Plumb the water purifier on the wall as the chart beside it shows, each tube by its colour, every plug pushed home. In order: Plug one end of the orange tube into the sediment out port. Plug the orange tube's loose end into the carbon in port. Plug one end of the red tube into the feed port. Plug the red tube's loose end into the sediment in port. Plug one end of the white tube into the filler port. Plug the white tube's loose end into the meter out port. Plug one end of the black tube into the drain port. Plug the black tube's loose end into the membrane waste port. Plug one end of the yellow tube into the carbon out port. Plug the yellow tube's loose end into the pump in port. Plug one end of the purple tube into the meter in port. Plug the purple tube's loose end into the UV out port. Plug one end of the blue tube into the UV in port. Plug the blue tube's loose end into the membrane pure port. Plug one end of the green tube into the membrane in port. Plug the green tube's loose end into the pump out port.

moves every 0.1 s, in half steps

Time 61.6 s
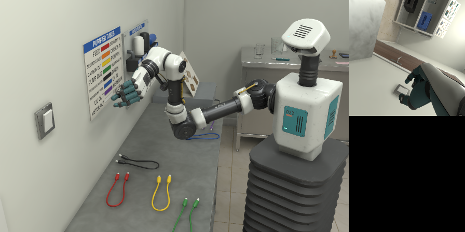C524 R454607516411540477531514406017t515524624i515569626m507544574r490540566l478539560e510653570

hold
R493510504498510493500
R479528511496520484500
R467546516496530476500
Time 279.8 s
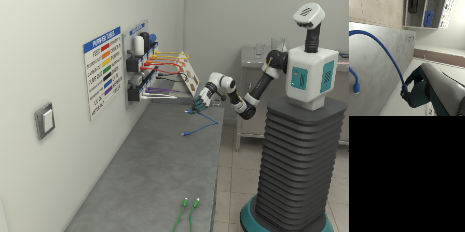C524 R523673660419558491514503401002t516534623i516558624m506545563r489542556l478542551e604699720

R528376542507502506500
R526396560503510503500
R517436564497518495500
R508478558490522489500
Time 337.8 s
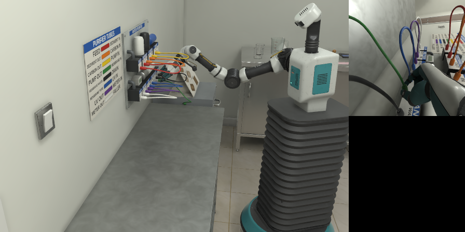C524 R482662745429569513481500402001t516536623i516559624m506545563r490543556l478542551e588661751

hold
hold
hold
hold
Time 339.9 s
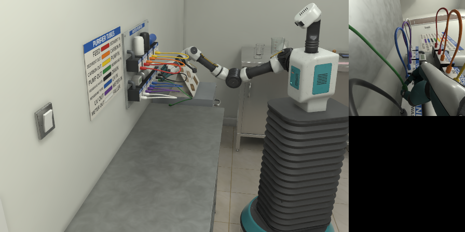C524 R482663746427568499482479404001t516536623i516559624m506545563r490543556l478542551e591662757

R504498501476500504500
R502496499
R502498499495500503500
hold
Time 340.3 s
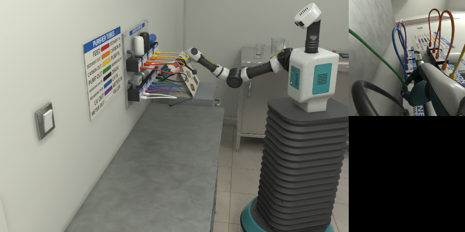C524 R482663746426567493482470406001t516536623i516559624m506545563r490543556l478542551e593663760

hold
hold
hold
hold
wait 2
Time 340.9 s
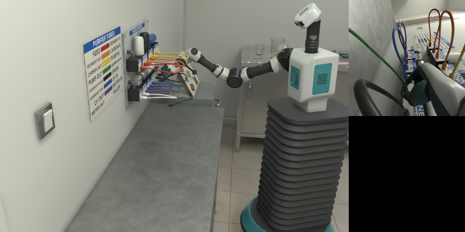C524 R482663746426567493482470406001t516536623i516559624m506545563r490543556l478542551e593663760

hold
hold
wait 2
R499496496
R496496493t503535482
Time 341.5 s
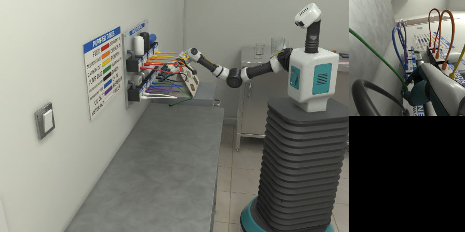C524 R481663745426566493482470406001t515536623i516559624m506545563r490543556l478542551e593663760

R494496492
R495496497
R496496499
R496496501
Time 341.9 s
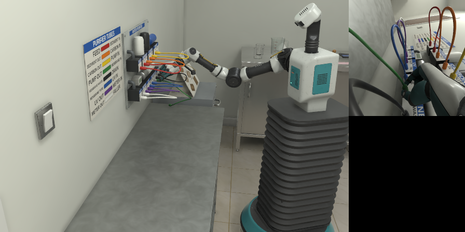C524 R479663745426567493482470406001t514536623i516559624m506545563r490543556l478542551e591662758

R494496500
R494496500
R496496499500498500500
R494496500500496500500
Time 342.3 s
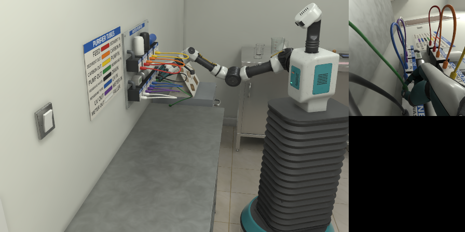C524 R478663745426567492483470406001t514536623i516559624m506545563r490543556l478542551e590660757

R491496502500496500500
R489498503
hold
hold
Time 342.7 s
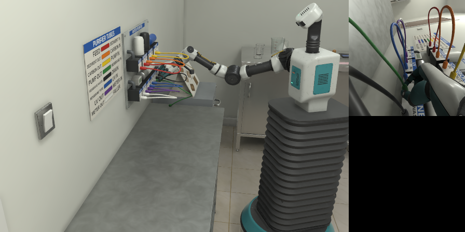C524 R478663745426567491485470406001t515535623i516559624m506545563r490543556l478542551e589658756

R500496498500500500500
R509496496
R514496495
R516494496
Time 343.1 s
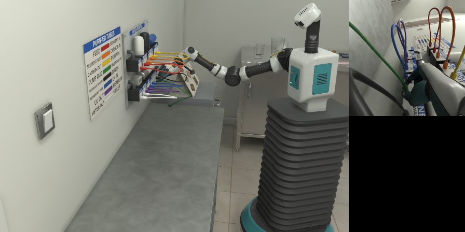C524 R479663745427567491485470406001t513536623i516559624m506545563r490543556l478542551e590660758

R514492495t507535482
hold
hold
hold
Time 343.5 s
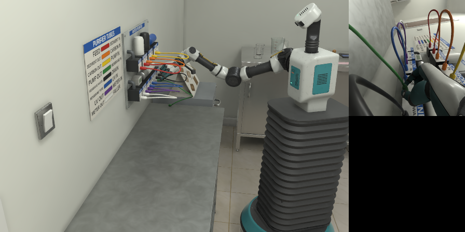C524 R480662745426567491485470406001t514535623i516559624m506545563r490543556l478542551e591661758

hold
hold
hold
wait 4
R505498503
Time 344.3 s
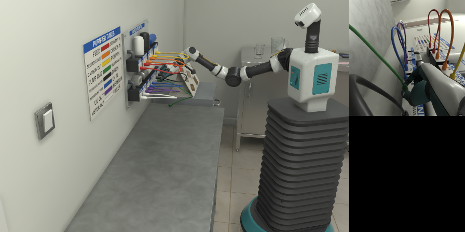C524 R480662745426567491485470406001t514535623i516559624m506545563r490543556l478542551e591661758

R507498506
R505498505
R500496500
R496496499
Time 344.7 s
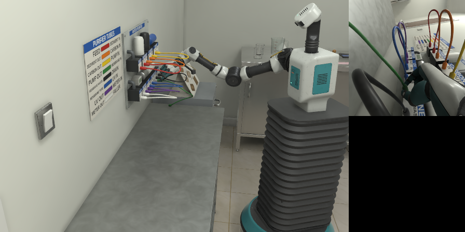C524 R480663746426567491485470406001t514535623i516559624m506545563r490543556l478542551e591661759

R494496499
R494496500
R494494499
R495496497500504500500
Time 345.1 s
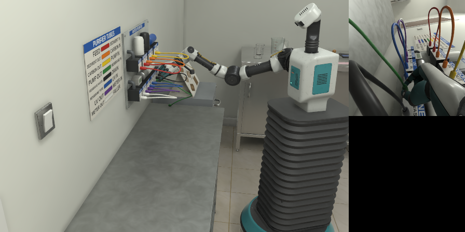C524 R478663746426567491485470406001t514535623i516559624m506545563r490543556l478542551e590659758

R497494497500508500500
R497496497500510498500
R495496497500508498500
hold
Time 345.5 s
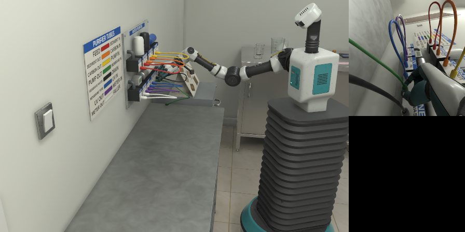C524 R477663746427568494479470407001t515535623i516559624m506545563r490543556l478542551e589660756

hold
hold
hold
R496496501
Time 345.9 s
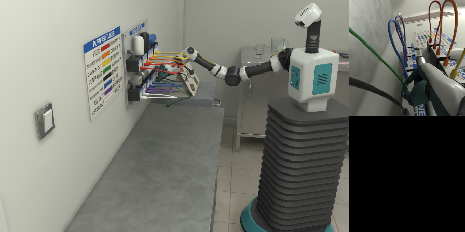C524 R477663746427568495479470407001t515535623i516559624m506545563r490543556l478542551e589660756

R491496502
R489496501500502500500
R489496503
R489498503
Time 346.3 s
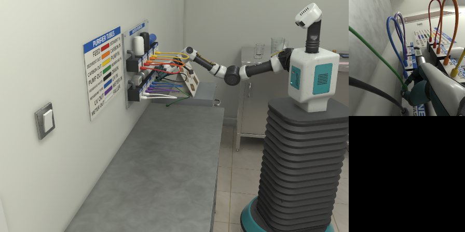C524 R476663746427568495478470407001t516535624i516559624m506545563r490543556l478542551e588658755

R486500505
R484500504
R486500505
hold
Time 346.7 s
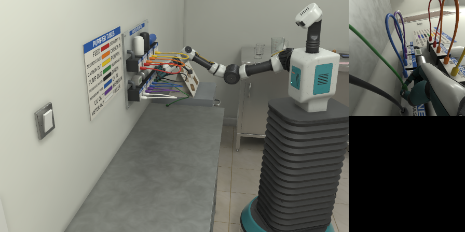C524 R475663746427568495479470407001t516535624i516559624m506545563r490543556l478542551e587656754

Rt504536481i507467482
R497500503
R502500500
R506500500
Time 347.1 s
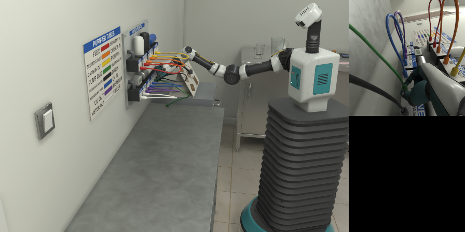C524 R475663746427568495479470407001t516535624i516559624m506545563r490543556l478542551e587657754

R511498499
hold
hold
hold
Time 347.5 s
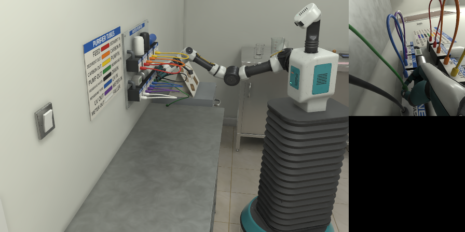C524 R475663746427568495478470407001t514536623i516559624m506545563r490543556l478542551e588658755

R502496499t503519493i503481493
R499496498t501500500i500499500
Rt500498500i500502500
Rt500496500i500504500
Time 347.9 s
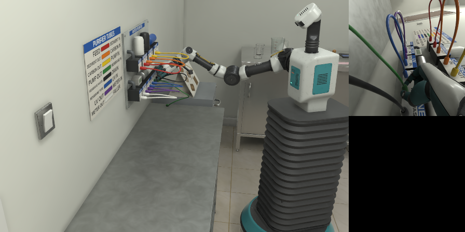C524 R475663746427568495478470407005t515533624i516561625m506545563r490543556l478542551e588658755

R500498500t500491500i500508500m500500502r500499502l500499501
R504494501t500491500i499509500m500497504r500497503l500500503
R521484505t500494500i499504500m500499507r500498506l500499503
R541476508m500500506r500499504l501498506
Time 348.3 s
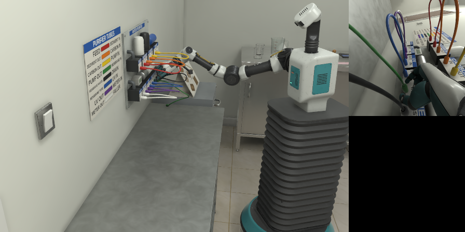C524 R476662747427568496478470407016t514525624i515570625m506542567r490540559l478541554e588658756

R561478505t500500501i500499501m500501506l500499503
R571488497500504500500m500500504r500500502l500500503
R580500487506510500500r500500502l500500502
R583508476511518499500m500500502r500500502
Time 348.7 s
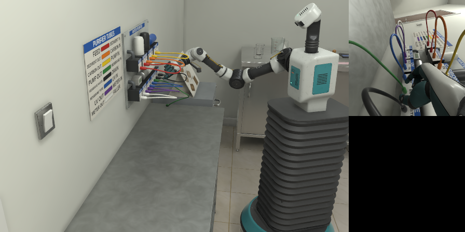C524 R489660747427568499475472407017t514524625i515569626m506543573r490540563l478540558e599668766

R587508466510526502500r500500502
R590502461506530508500m500501501r500500502
R593500466501532511500r500500502l501499501
R593504474496532509500
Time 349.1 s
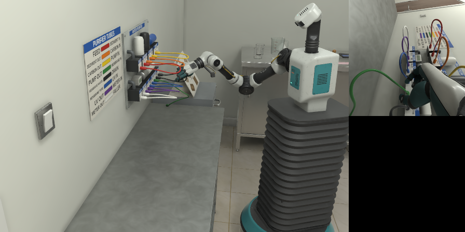C524 R508662742426565517458475413017t514525625i515569626m506543574r490540565l478539559e615680771

R587522491488534505500
R579542508484536500500
R565568527481540493500
R555590543480542489500
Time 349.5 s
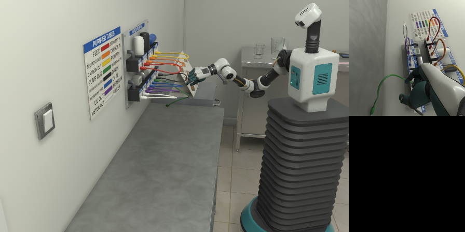C524 R524670744431567529438466430017t514525625i515569626m506544574r490540566l479539560e633686776

R543602558480544489500
R531604572482546491500
R510598583484548498500
R488592590489548503500
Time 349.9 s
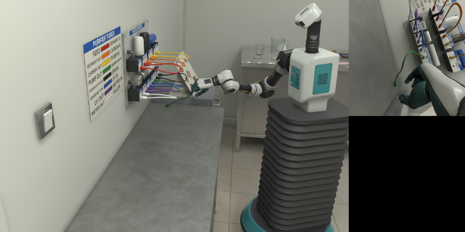C524 R531692758446575539417462458017t514525625i515569626m506544574r490540566l479539560e646688779

R457578588494548509500
R431560575499546510500
R405524540502538509500
R390488503502528507500
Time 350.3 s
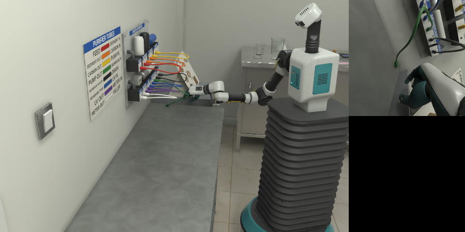C524 R518704774456574552411457486017t514525625i515569626m506544574r490540566l479539560e638696764

R393470483503516505500
R405472482503508503500
R428482490
R449488499
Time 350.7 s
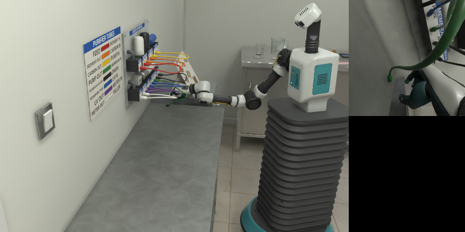C524 R499701771459572556411455493017t514525625i515569626m506544574r490540566l479539560e618694748

R473492501
hold
hold
hold
hold
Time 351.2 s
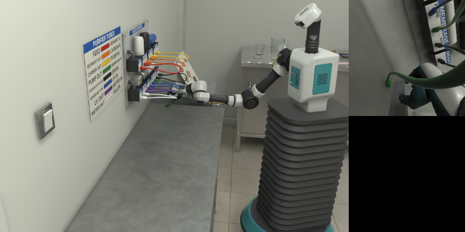C524 R495700772459572556411455492017t514525625i515569626m506544574r490540566l479539560e615693747

hold
R500496500
R500494500
hold
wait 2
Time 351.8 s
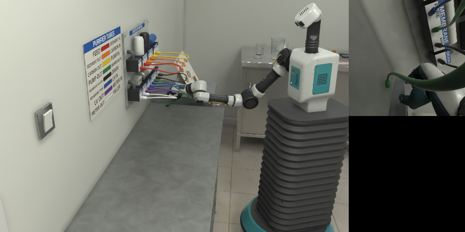C524 R495700772459572556411455492017t514525625i515569626m506544574r490540566l479539560e614692747

R496514493
R487530486
R482540481500500502500
R484536482
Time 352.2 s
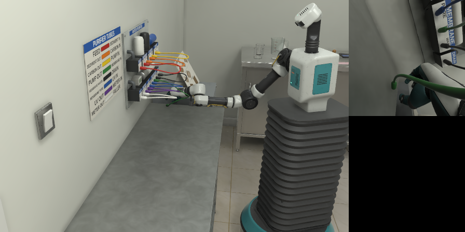C524 R493705770459572556411454493017t514525625i515569626m506544574r490540566l479539560e613692744

R488530482
R491518487
R496508493
Rt501500500
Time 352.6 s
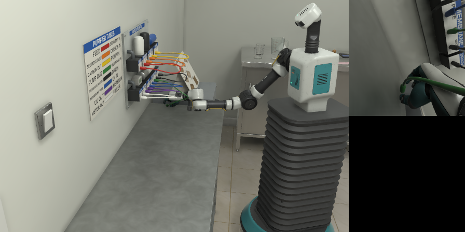C524 R490710767458571556412454493016t513525625i515569626m506544574r490540566l479539560e611692741

hold
Rt503499500
Rt503501500i500498500
R502500499t503506499i501493499m500500499r500500499l500500499
R502502499t503513497i502487497m500500497r500500497l500500498
